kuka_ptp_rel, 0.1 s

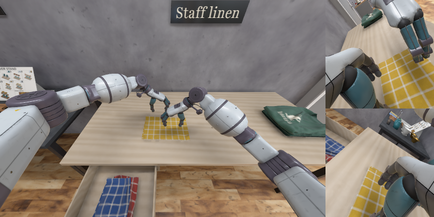R joints 66 34 -43 100 79 -80 -39, 676 -65 925, 0 3 -100, 9 100 3, 76, tips 21 10 154, 30 106 155, 6 106 154. L joints 102 30 -90 72 115 -56 -54, 815 24 931, -1 -4 -100, -9 99 -4, 76, tips 21 -10 154, 30 -106 155, 6 -106 155. Torso joints 484. Base. Head 0 40. Camera 199 0 1457, 77 0 -64, 0 -100 0

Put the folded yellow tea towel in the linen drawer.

R: PTP_REL {A1 0.46, A2 -1.16, A3 -1.01, A4 -1.50, A5 -0.20, A6 -0.45, A7 -1.69}
R: GRIP(76.1)
L: PTP_REL {A1 -0.13, A2 -1.69, A3 -0.88, A4 -2.15, A5 0.99, A6 -0.33, A7 -2.57}
L: GRIP(75.9)
